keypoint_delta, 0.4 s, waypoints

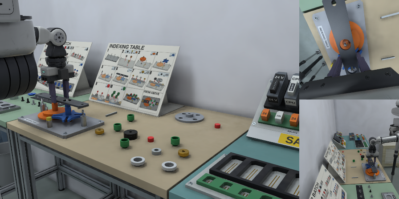R -338 274 1062, -1 100 0, 64 0 77, 43. Base. Camera 368, 0 26 97, 100 2 0

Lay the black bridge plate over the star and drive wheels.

R499510500508500508495499495 B500500500
